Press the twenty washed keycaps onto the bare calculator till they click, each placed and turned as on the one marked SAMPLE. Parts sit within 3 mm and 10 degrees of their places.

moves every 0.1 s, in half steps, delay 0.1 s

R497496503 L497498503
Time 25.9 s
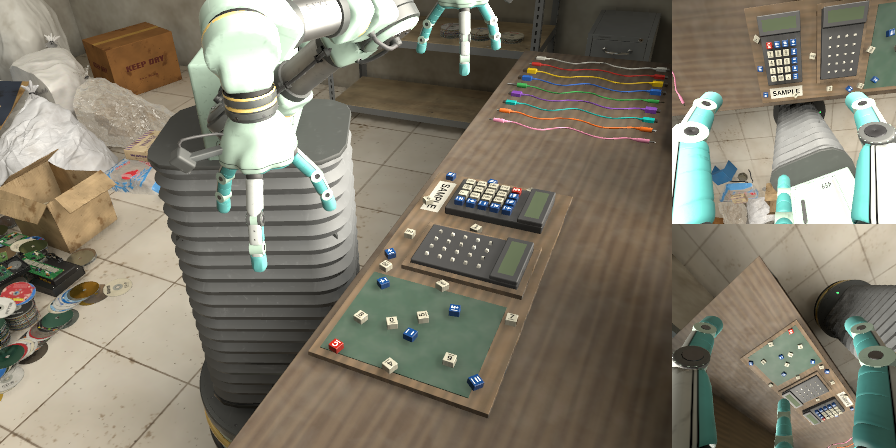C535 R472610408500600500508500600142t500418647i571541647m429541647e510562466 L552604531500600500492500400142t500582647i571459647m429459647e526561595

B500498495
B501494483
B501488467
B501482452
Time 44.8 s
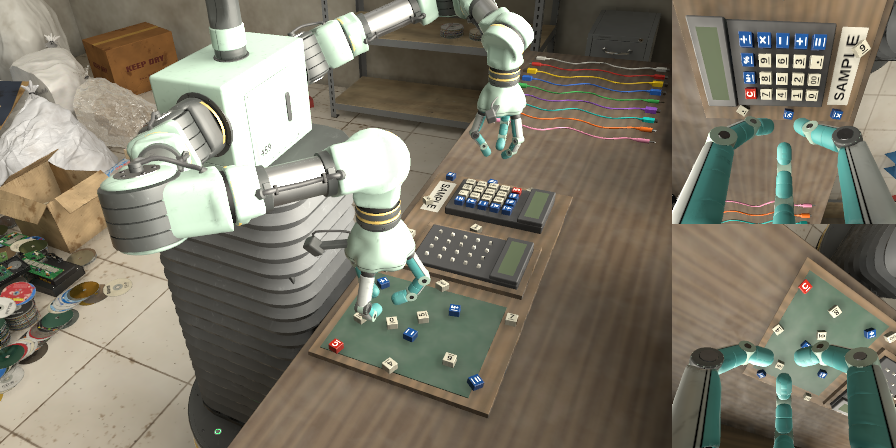C535 R507653414500600500547500588026t500479633i518510633m482510633e438594397 L576664538500600500400500500027t500522647i519489646m482490646e558596606

L504588537500532500500
L502550520500518500500
L499518507
hold
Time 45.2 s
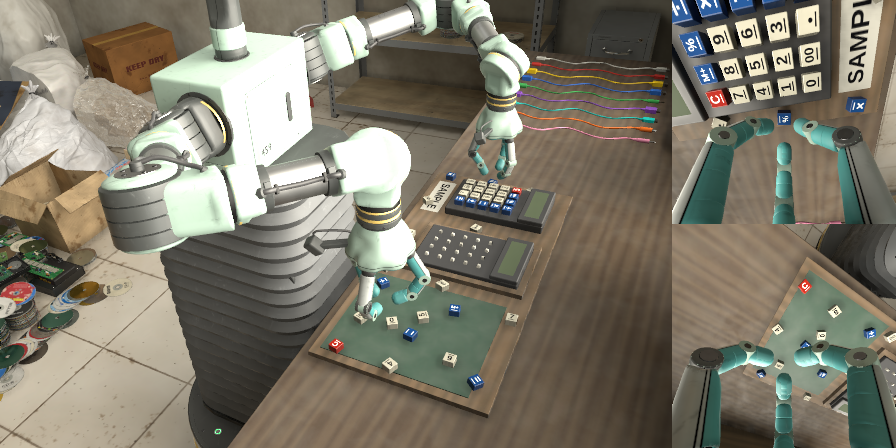C535 R507653415500600500547500588026t500479633i518510633m482510633e438594397 L576676543500600500401500514027t500522647i519489646m482490646e558602609

hold
hold
hold
L498510501
L497520499499498498500
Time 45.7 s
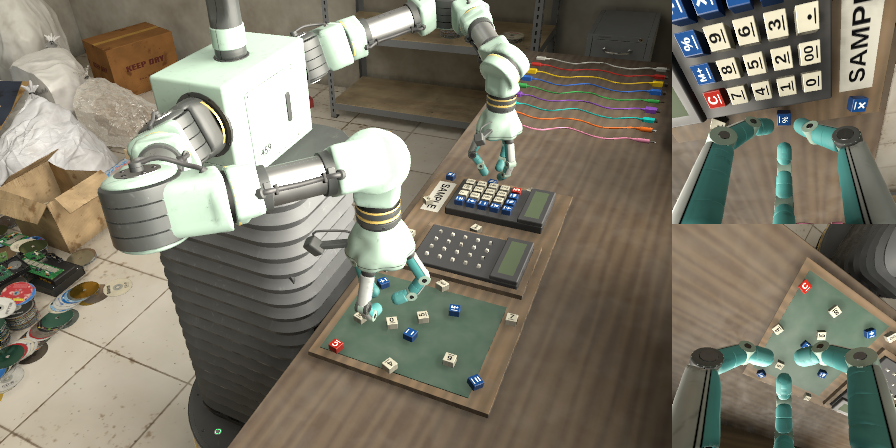C535 R507653414500600500547500588026t500479633i518510633m482510633e438594397 L577676543500600500401500514027t500522647i519489646m482490646e558603609

L497526499
L497524499t500495500i497502501m503501501
L498516501t500494500
Lt500494500i496503500m504502500
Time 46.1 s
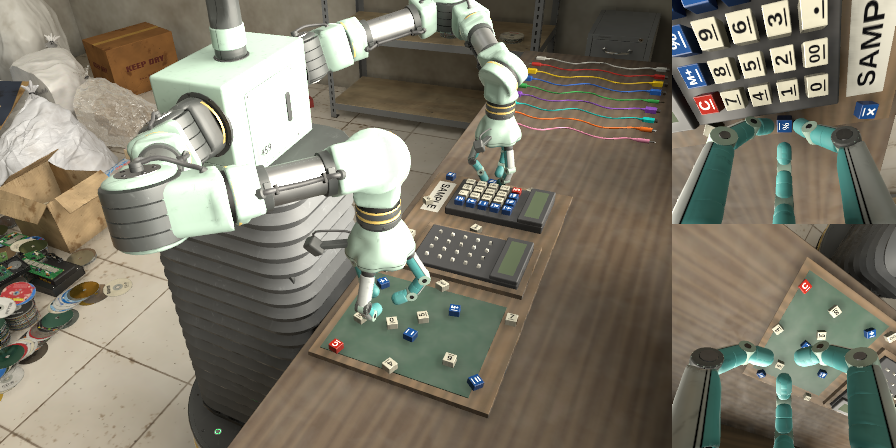C535 R507653414500600500547500588026t500479633i518510633m482510633e438594397 L576681542500600500401500514023t500518647i517490647m483490647e559605609

Lt500494500i495503500m505503500
Lt500500499i499501499m505503499
Lm505503500
Lt500501499m505503500
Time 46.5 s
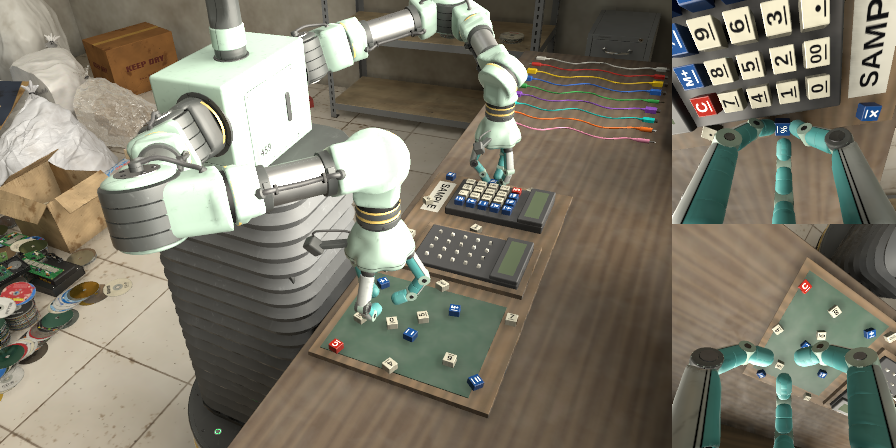C535 R507653414500600500547500588026t500479633i518510633m482510633e438594397 L576681542500600500401500514017t500517647i516490647m488493647e559605609

Lm504502500
Lm505503500
Li500501500m505503500
Lm505503500
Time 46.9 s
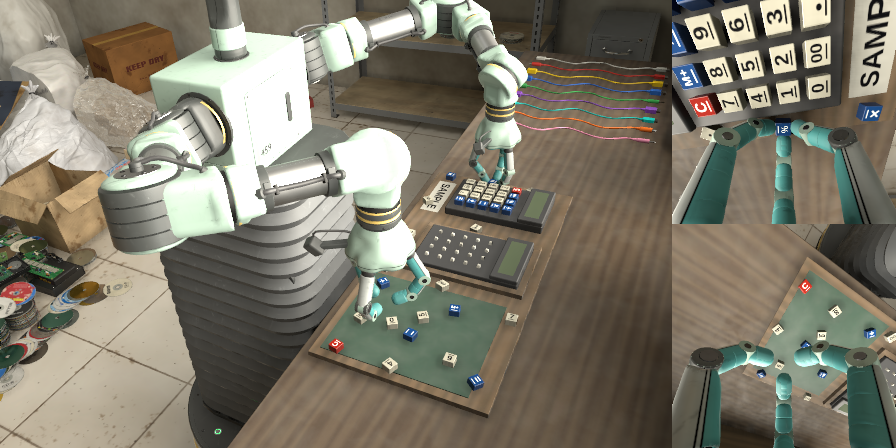C535 R507653414500600500547500588026t500479633i518510633m482510633e438594397 L576681542500600500401500513014t500518647i516490647m493496647e559605609

Lt500496498i496503498m504502497
L498496501t500495498i494503497
L498486501
L496472497500496500500
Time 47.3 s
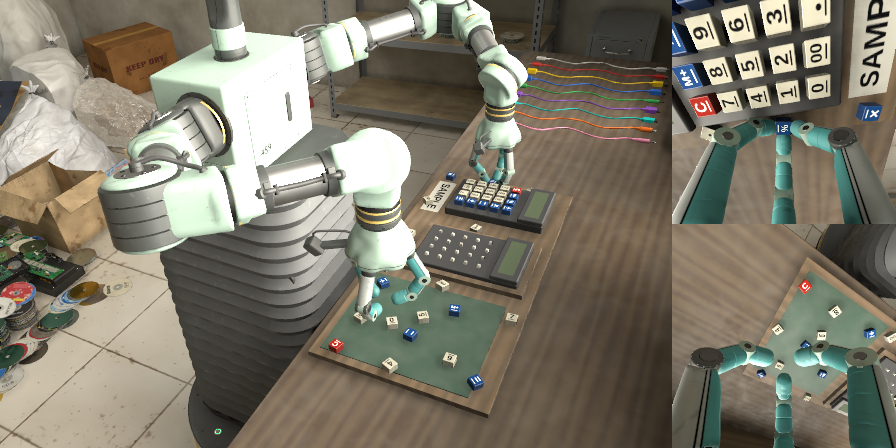C535 R507653414500600500547500588026t500479633i518510633m482510633e438594397 L576681542500600500401500513012t500516646i515490646m494496646e559605609

L493454483500478500500t500497499i496504498m503502498
L487446464500454500500
L481452440500422500500
L475468420500400500500
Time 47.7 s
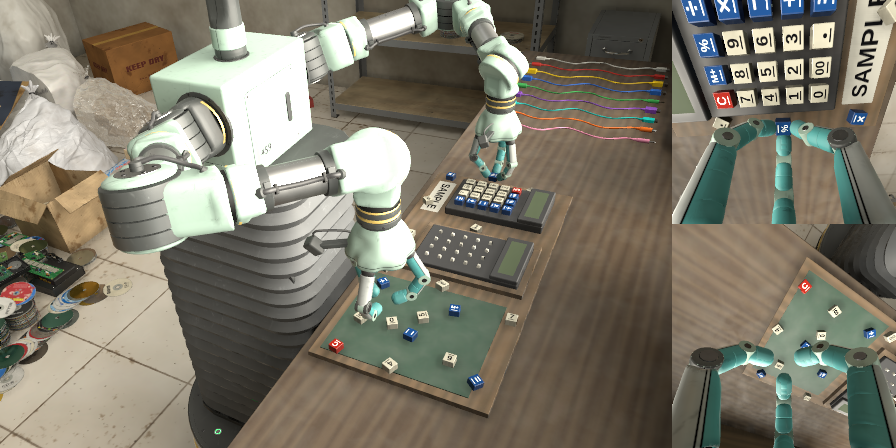C535 R507653415500600500547500588026t500479633i518510633m482510633e438594397 L575674538500600500400500493012t500517646i516491646m494496646e559602605

L470482412500386500500
L470490407500380500500t500495498i494504498m504502498
L470492407499376498500
L468492408497376499500i494505497m505503497
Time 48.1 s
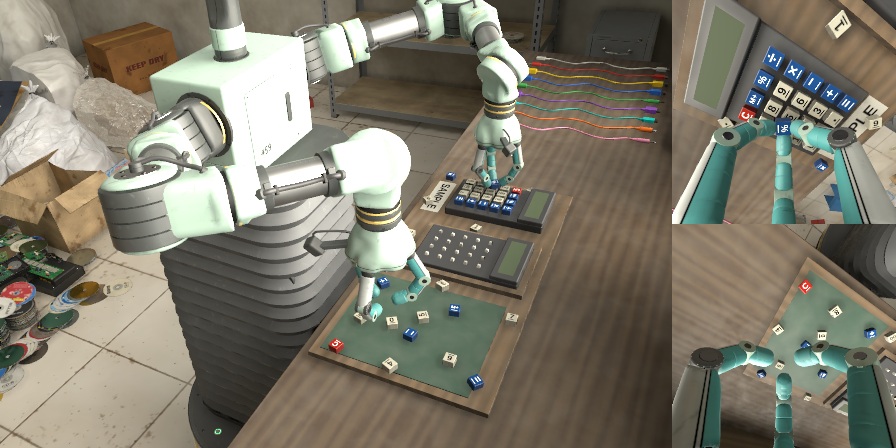C535 R507654414500600500547500588026t500479633i518510633m482510633e438594397 L570671521500600500431501428012t500516646i515490646m494496646e562603592

L468492408497376499500i494505497
L468494408498376501500
L469496405498376501500m504502498
L470498407500376500500
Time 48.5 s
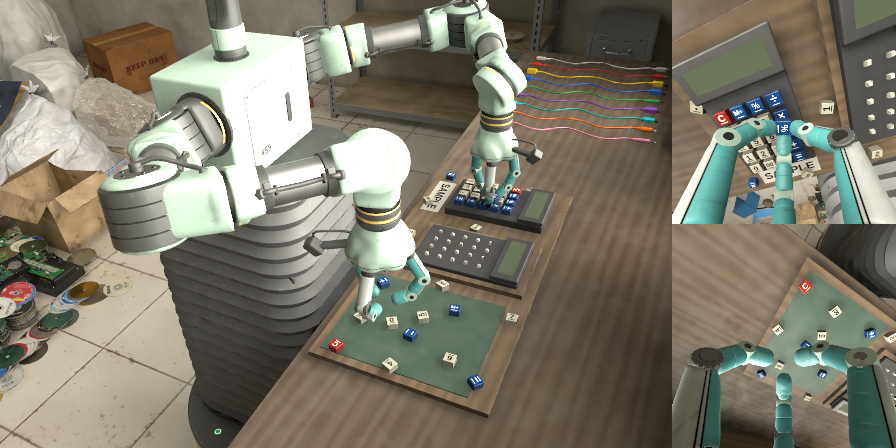C535 R507653414500600500547500588026t500479633i518510633m482510633e438594397 L566671508500600500484500401011t500516646i515491646m494497646e564606578

L470500407500376500500
L470500407499376498500
L470502407497376499500
L470502407497378499500
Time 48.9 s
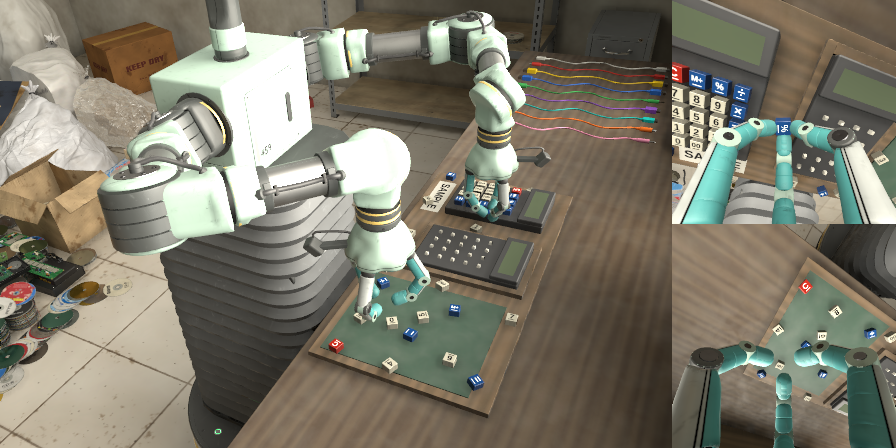C535 R507654414500600500547500588026t500479633i518510633m482510633e438594397 L562671492501600500551500414011t500516646i515491646m494497646e563609563

L469502410498378501500
L471502409500376500500
L469498410500376500500e467534402
L471496413500382500500e463530408
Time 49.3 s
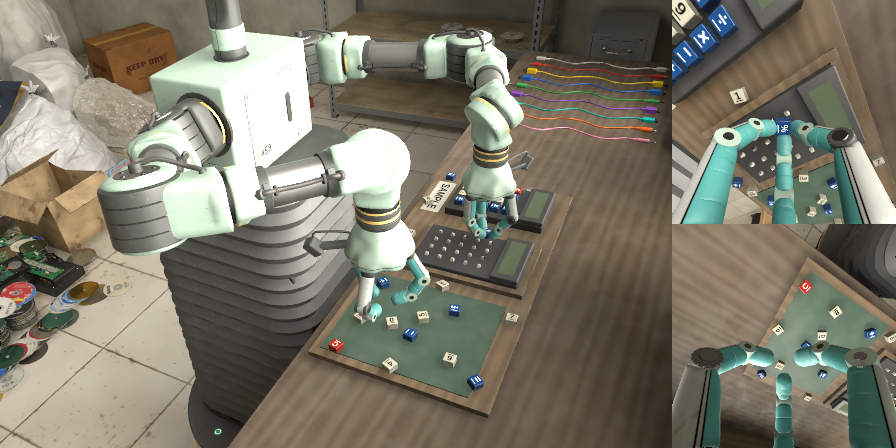C535 R506654414500600500547500588026t500479633i518510633m482510633e438594397 L557672477500600500594500465011t500516646i515491646m494497646e559614547

L478496439497414499500
L487498468
Li495505497m502501499
L498500501t500496498i496505497m501501499
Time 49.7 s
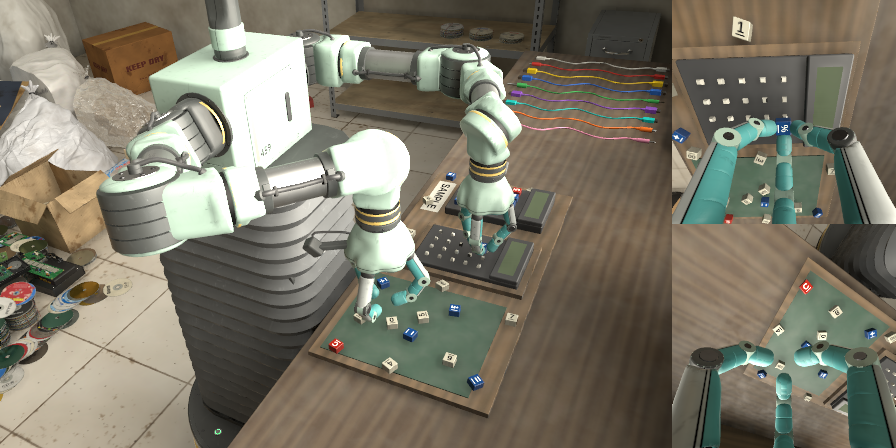C535 R506654414500600500547500588026t500479633i518510633m482510633e438594397 L554672469501600500600499502012t500516646i515491646m494497646e555616540

hold
L498498501500500500500
hold
hold
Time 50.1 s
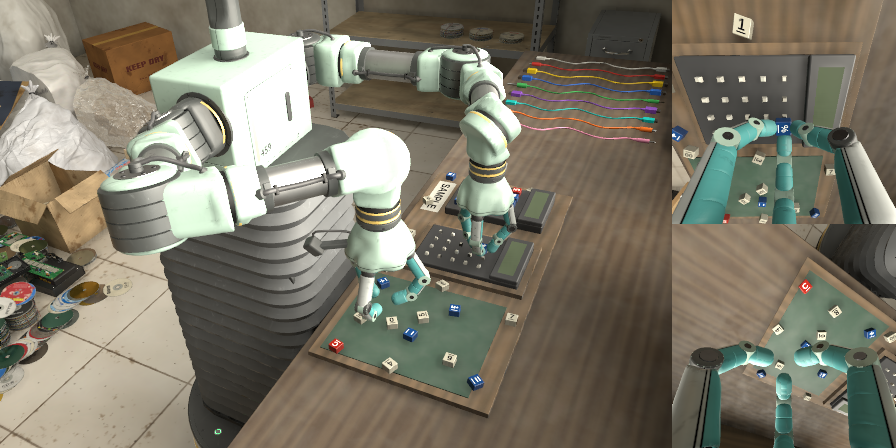C535 R506654414500600500547500588026t500479633i518510633m482510633e438594397 L554672468501600500600499503012t500517646i515491646m493496646e555617539

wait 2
Li495505497
Lm502501499
L500498504t500495498
hold
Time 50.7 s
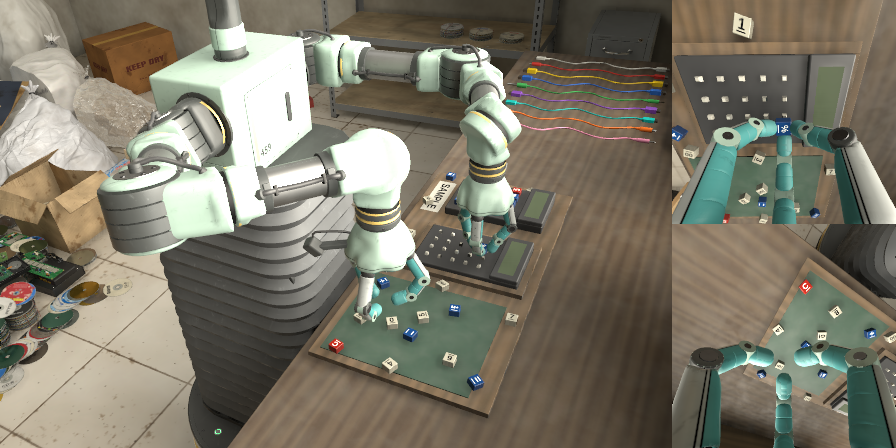C535 R506654414500600500547500588026t500479633i518510633m482510633e438594397 L554672468501600500600499503012t500517646i515491646m493496646e555617539

hold
L501504506501500502500m503501499
L504512507i494505498
L506518506501498502500
L506518506t500496498i496504498m502501499
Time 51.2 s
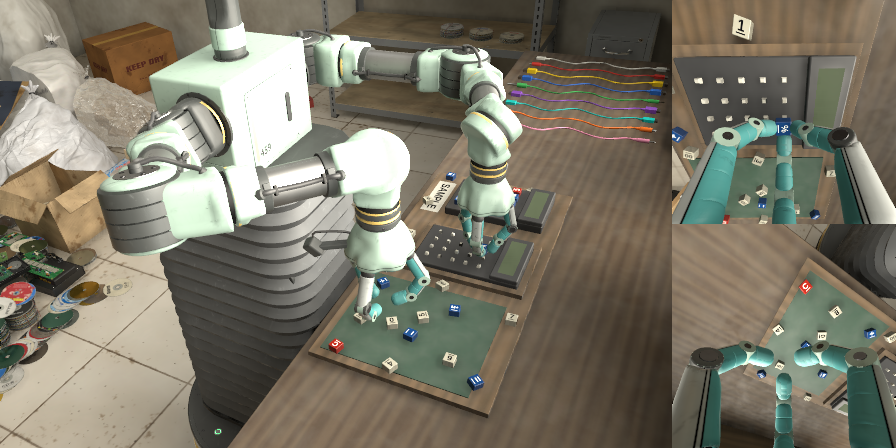C535 R506654414500600500547500588026t500479633i518510633m482510633e438594397 L555673469500600500600500503012t500516646i515491646m494496646e555618540

Lt500499500i498502499m501500500
L500504504t500501500i501500499m499500500
Lt500502500i502499499m498499500
Lt500503500i503498500m497498500
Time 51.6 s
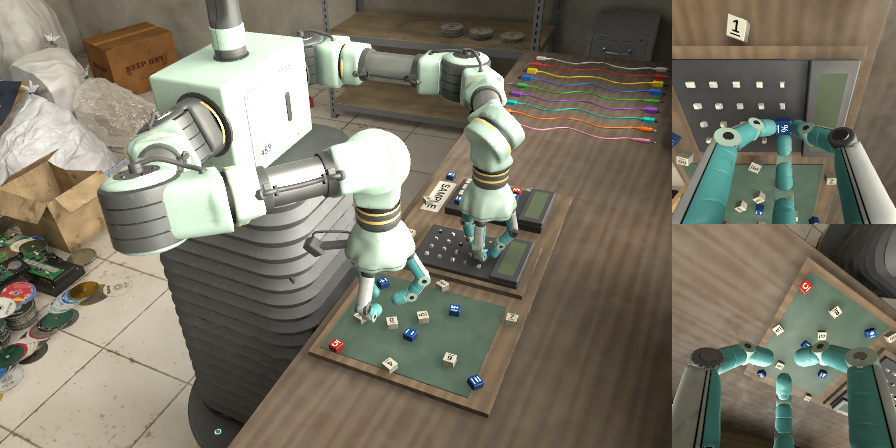C535 R507654414500600500547500588026t500479633i518510633m482510633e438594397 L556675469500600500600500503014t500518647i516490646m493496646e556619540

Lt500504500i504498500m496497500
Lm496497500
Lt500501500i501500500m491495500
Li499501500
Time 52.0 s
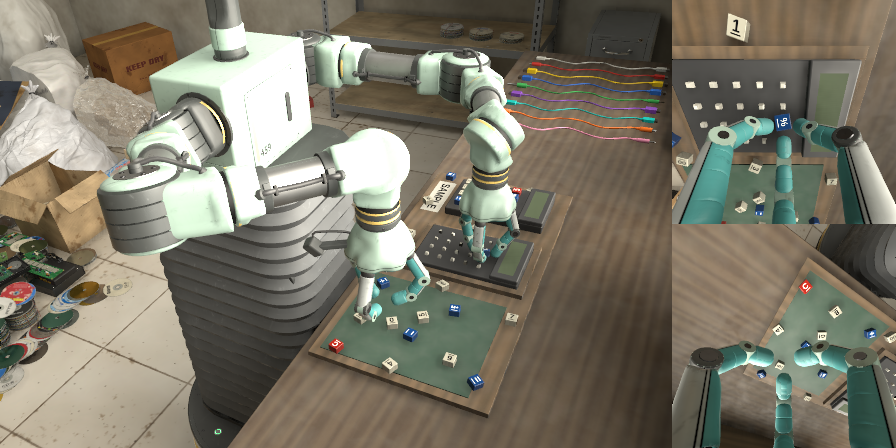C535 R506654414500600500547500588026t500479633i518510633m482510633e438594397 L556675469500600500600500503023t500522647i520488646m488493646e556619540

hold
hold
Lm498499500
hold
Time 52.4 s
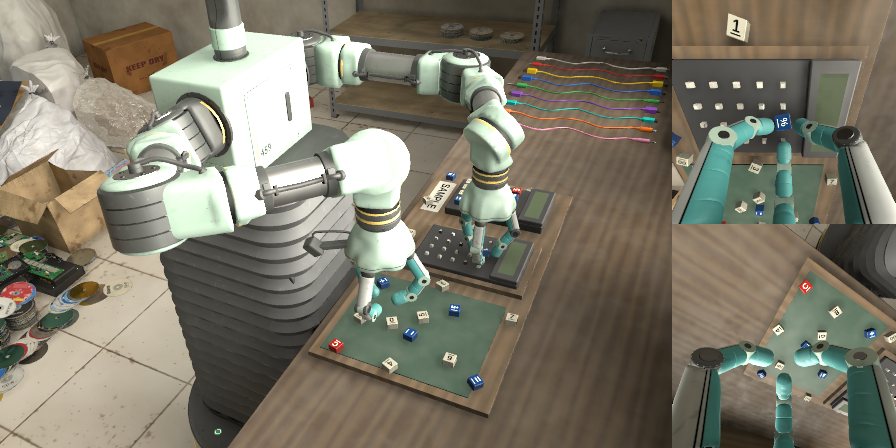C535 R506654414500600500547500588026t500479633i518510633m482510633e438594397 L556675469500600500600500503026t500521647i519489646m482489646e556619540

hold
L499484503
L499474503498500501500
L500472509489496504500
L504478516478490510500
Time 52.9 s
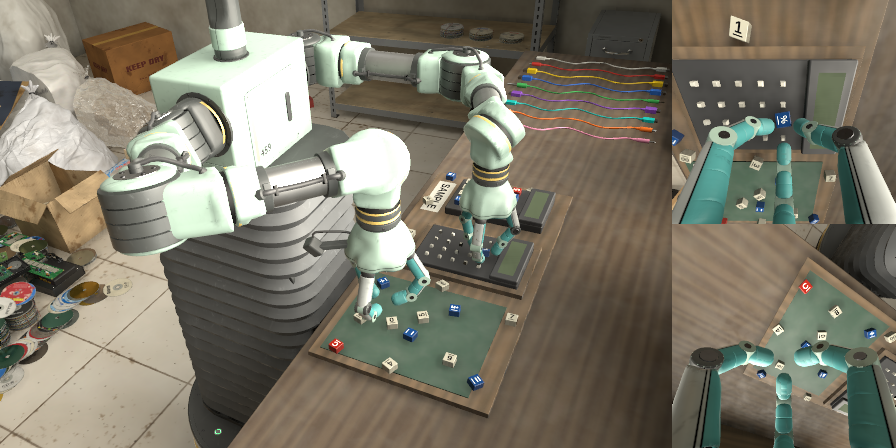C535 R506654414500600500547500588026t500479633i518510633m482510633e438594397 L555673469499600499600501504027t500521647i518489646m481489646e556617541

L506488524468486513500
L507492526463484516500
L507496526463484516500
L506498524463484516500
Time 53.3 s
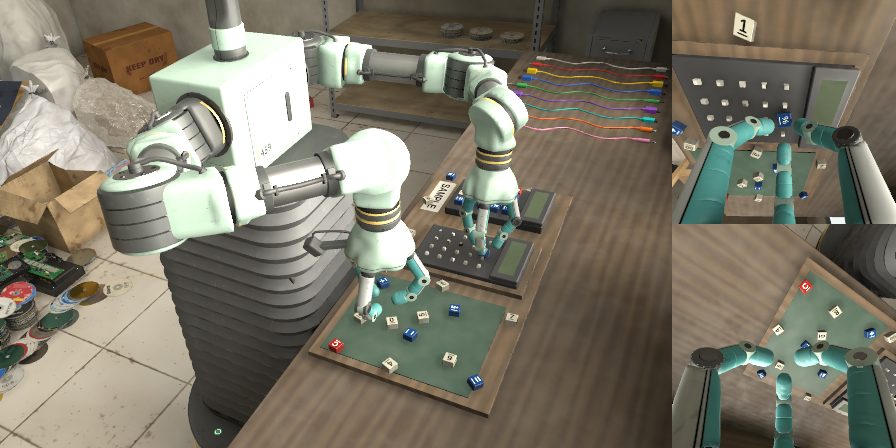C535 R507653414500600500547500588026t500479633i518510633m482510633e438594397 L557671472492598480599510511027t500521647i518489646m481489646e560625554

L506500524463484516500
L505502522465486515500
L505502518474490510500
hold
